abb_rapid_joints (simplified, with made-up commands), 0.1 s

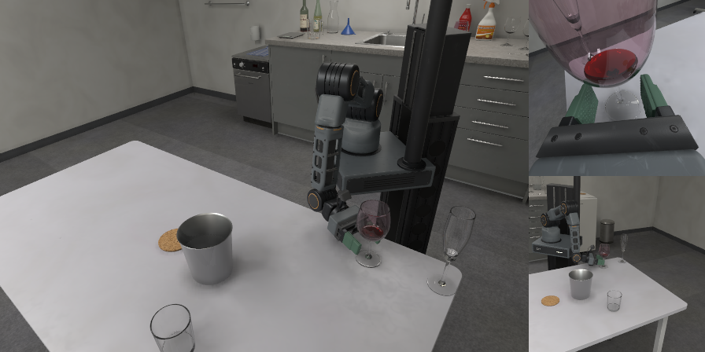R joints -54 54 118 118 76 7, 197 458 801, -40 90 -17, 91 41 1, 64. Torso joints 444. Camera 501 1118 1433, -6 -85 -52, -99 11 -6
MoveAbsJ [-53.7,54.3,117.6,118.2,76.2,6.7], v10, fine, tool0;
g_MoveTo 64.0;
Set_torso [443.7];

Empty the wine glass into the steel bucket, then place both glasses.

MoveAbsJ [-55.5,55.0,116.0,119.9,75.5,7.3], v100, fine, tool0;
g_MoveTo 33.2;
